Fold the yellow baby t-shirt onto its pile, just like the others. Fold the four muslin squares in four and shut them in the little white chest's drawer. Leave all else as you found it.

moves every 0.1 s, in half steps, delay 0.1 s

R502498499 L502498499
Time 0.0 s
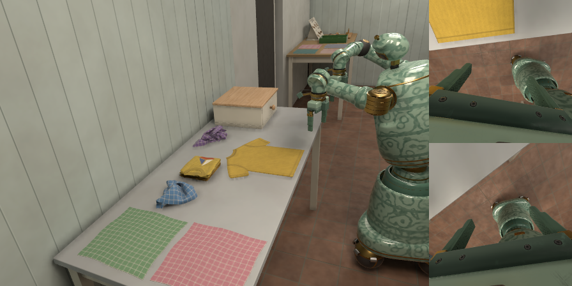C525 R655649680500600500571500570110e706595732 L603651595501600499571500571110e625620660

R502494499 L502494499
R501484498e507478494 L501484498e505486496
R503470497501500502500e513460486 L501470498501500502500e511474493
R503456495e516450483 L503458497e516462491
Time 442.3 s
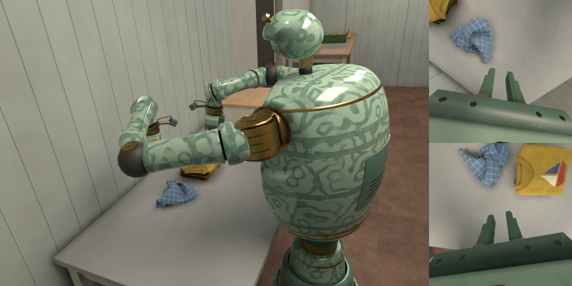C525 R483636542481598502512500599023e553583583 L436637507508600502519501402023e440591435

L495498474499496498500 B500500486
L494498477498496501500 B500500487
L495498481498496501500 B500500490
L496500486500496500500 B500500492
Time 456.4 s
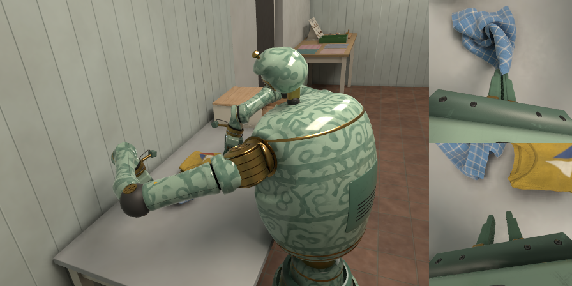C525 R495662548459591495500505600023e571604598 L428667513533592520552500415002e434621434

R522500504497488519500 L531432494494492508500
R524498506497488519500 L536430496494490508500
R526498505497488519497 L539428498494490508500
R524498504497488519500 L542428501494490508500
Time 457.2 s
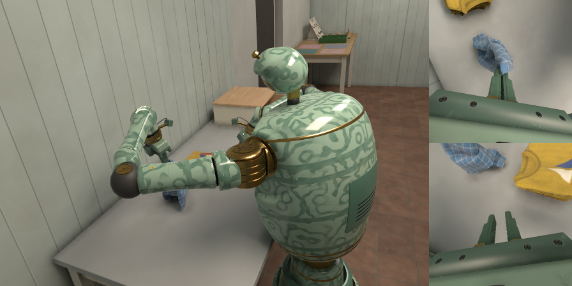C525 R505661550437576483481506598020e598615602 L444639513518597516564500423002e432603435

R526504505498488521500 L546436518495482504500
R526506503497488519500 L548440524497482503500
R524504504496488518500 L549444526497482503500
R521506502496488518500 L547450529497482503500
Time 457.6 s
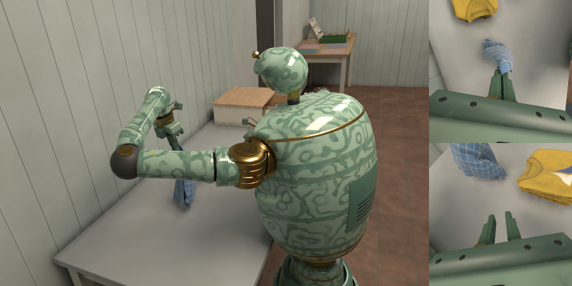C525 R510662551429566476472504596020e612619600 L454626518513598515574500432002e433593442

R521508502498490517500 L546454531496482501500
R519508503498490515500 L544458532496484501500
R518506504497490513500 L540460533497486503500
R515506502497492513500 L537464531497488503500
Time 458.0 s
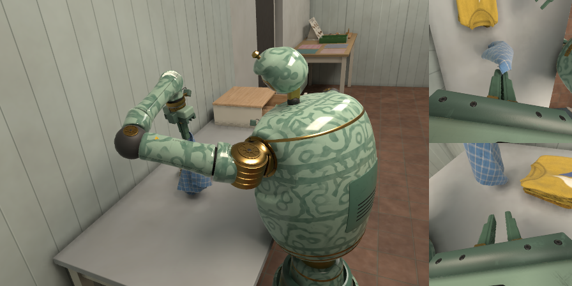C525 R514664552424557470464502593020e621619598 L463617525510599513581500441002e436583452

R515506502499494511497 L537468529499488502500
R515506502499494511497 L535472528499488502500
R513504501498494509500 L529476523498490501500
R508502500500496506500 L518486514
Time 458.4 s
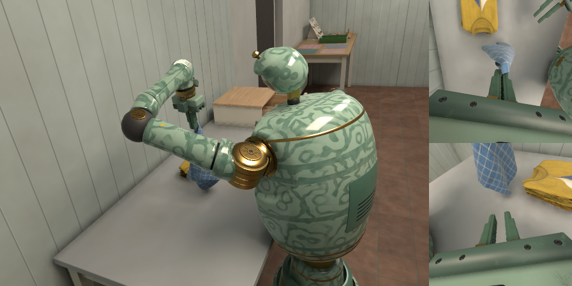C525 R517665552421550465459500591017e626619596 L471611531507599512586500449002e441576459

hold
hold
hold
hold
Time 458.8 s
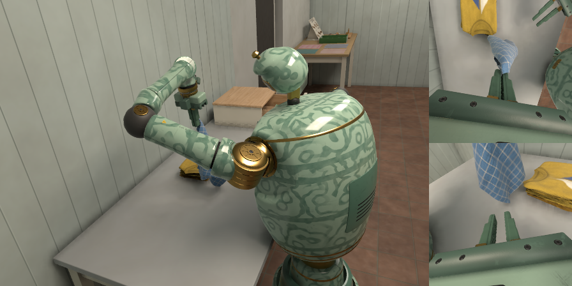C525 R517665552421550465459499591017e626619596 L471611531508599512586499449002e441575460

hold
hold
hold
hold
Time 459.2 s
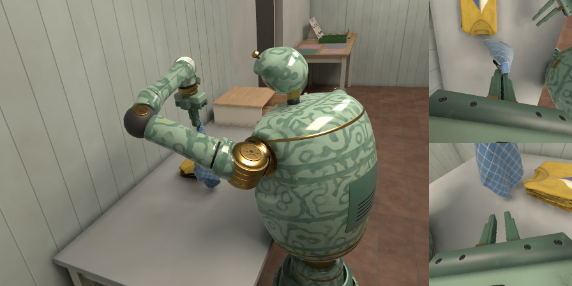C525 R517665552421550465459499591017e626619596 L471611531508599512586499449002e441575460

L500498500
R500490500e501494498 L502490499501498502500e505486496
R502476499e506484492 L503474497e511466493
R503460497e509472489 L503456497e514450490
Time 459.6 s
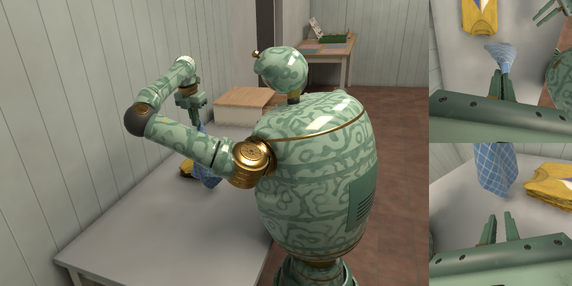C525 R517662552421550465459499591017e627617595 L471607531507599512586500449002e442572460

R501448498501500502500e509464487 L503446497e516444489
R500440500e509460489 L501440498502500499500e518440491
R500450500e508462490 L500452500e514450492
R500456500e506466490 L500456500e514456496
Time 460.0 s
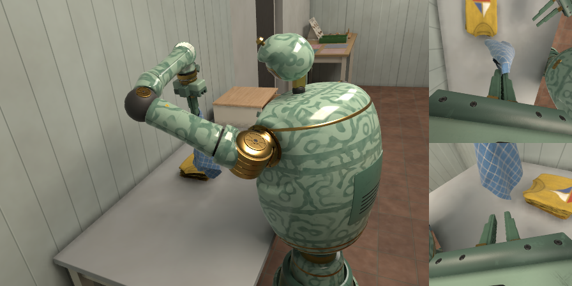C525 R518651552420549465459499591017e629609593 L472596531507599513586500449002e446560458

R500460500e504468491 L500462500e512460497
R500464500e504470491 L500464500e510460497
R500464500e504470491 L500464500e510460499
R500468500499500498500e503474489 L498468501e508464500
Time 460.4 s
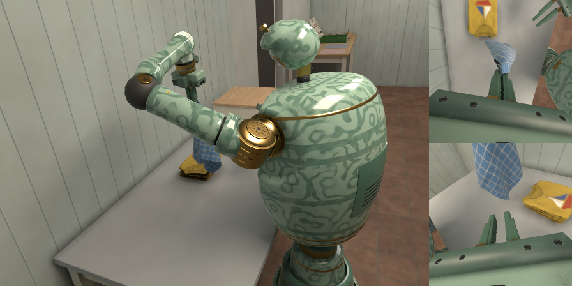C525 R517643552421549465459499591017e630603591 L471588531507599513586500449002e448551457

R500482500e503488489 L498482501500500500500e504476501
hold
L500502500
hold
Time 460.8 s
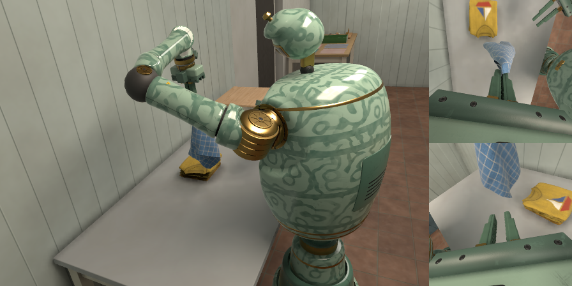C525 R517642552421550465459500591017e630601589 L471587532507599512586500449002e448549457

hold
hold
hold
L500498500
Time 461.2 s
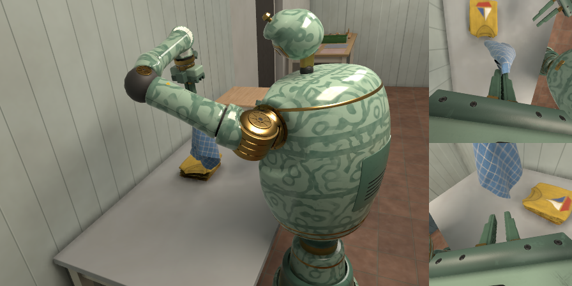C525 R517642552421550465459499591017e630601589 L471587531507599513586500449002e448549457

hold
hold
hold
hold
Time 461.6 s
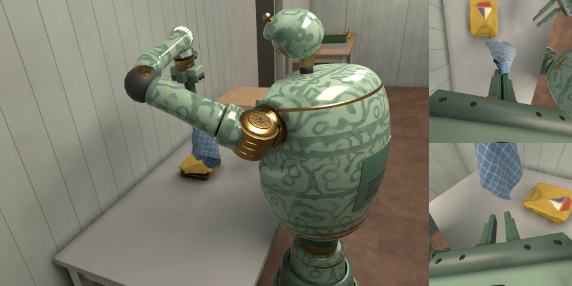C525 R517642552421550465459499591017e630601589 L471587532507599513586500449002e448549457

hold
hold
hold
hold
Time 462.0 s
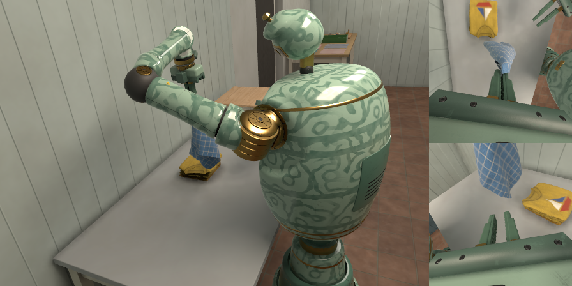C525 R517642552421550465459499591017e630601589 L471587532507599513586500449002e448549457

hold
hold
hold
hold
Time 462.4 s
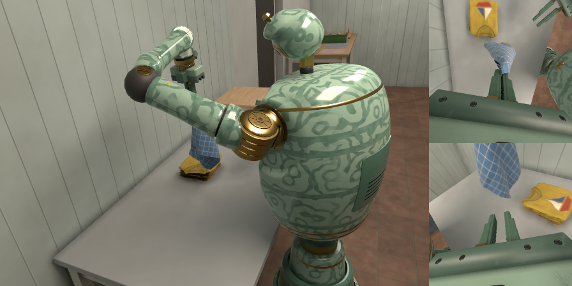C525 R517642552421550465459499591017e630601589 L471587532507599513586500449002e448549457

hold
hold
hold
hold
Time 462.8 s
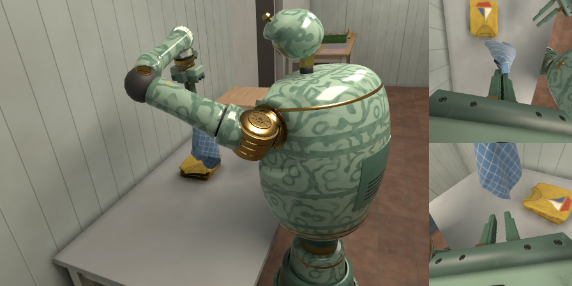C525 R517642552421550465459499591017e630601589 L471587532507599513586500449002e448549457

hold
hold
hold
hold
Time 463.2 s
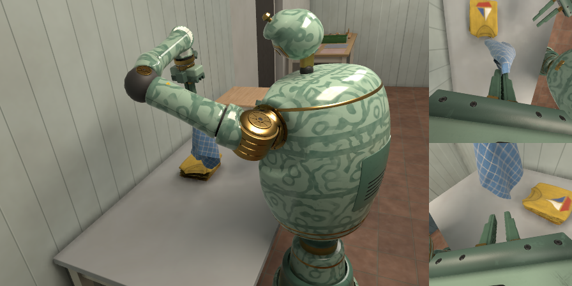C525 R517642552421550465459499591017e630601589 L471587532507599513586500449002e448549457

hold
hold
hold
hold
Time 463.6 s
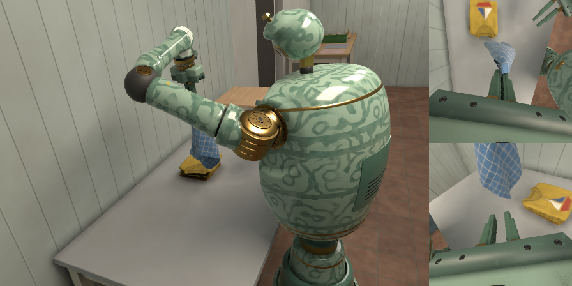C525 R517642552421550465459499591017e630601589 L471587532507599513586500449002e448549457

hold
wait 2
B500499500
B500495502
B500489505
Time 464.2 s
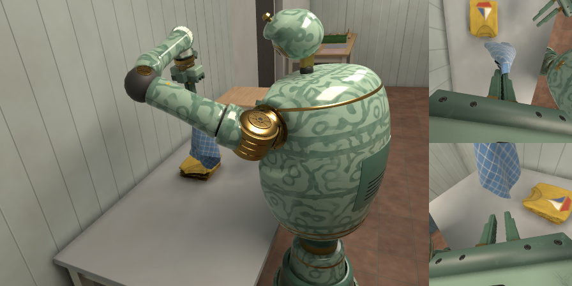C525 R517642552421550465459499591017e630601590 L471587532507599513586500449002e449549457

B499482508
L505498503498500501500 B499476510
L504498501 B499470513
B500465516
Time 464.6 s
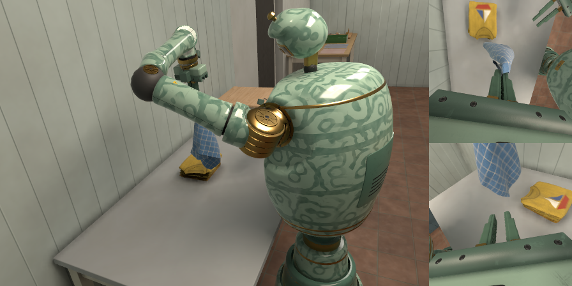C525 R522642557422550462456499590017e634601598 L477587535507599512587500451002e456548460

B500460518
B500455519
B499451521
B499448523
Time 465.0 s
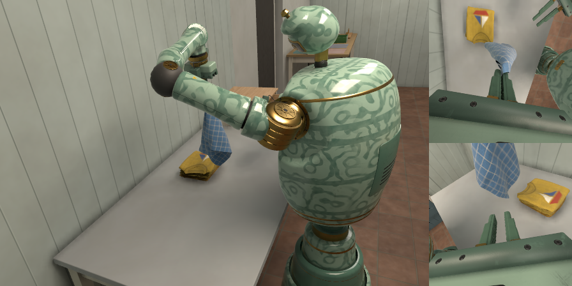C525 R529642566424550459452499588017e639601614 L484587542506599513590500456002e470548467

B499445524
B500443525
B500442526
B500441526
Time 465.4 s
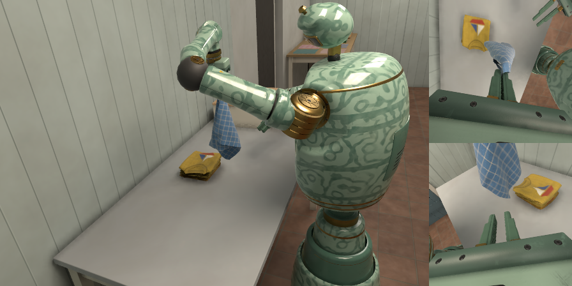C525 R540642581428550453445499583017e645601636 L498587553505599513593500463002e487548476

B499441526
B499443525
B500444525
B500447523
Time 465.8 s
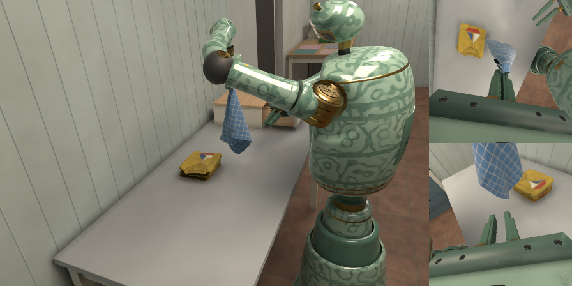C525 R548642594431550448440499580017e650601658 L508587563504599513595500469002e504548487

B500449522
B499453521
B499457519
B499462517
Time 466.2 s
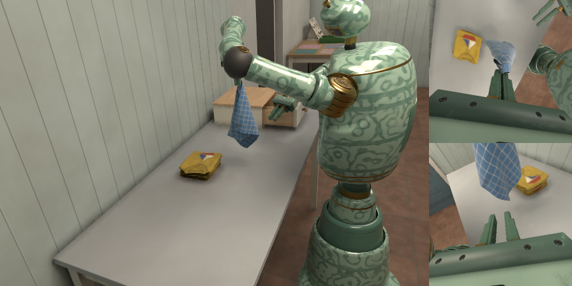C525 R556642608435550443434499575017e652601676 L517587575503599513597500476002e517548497

B500467515
B500472512
B500478509
B499485506
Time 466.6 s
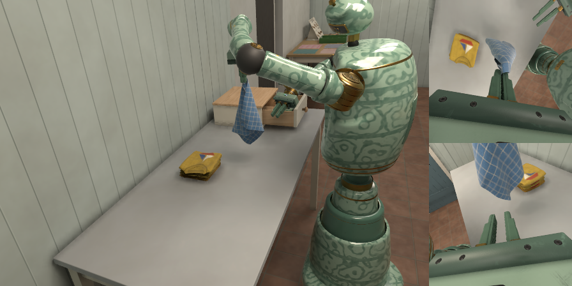C525 R558642615437550441431499573017e653601688 L521587581503599513598500480002e525548504

B499492504
hold
hold
hold
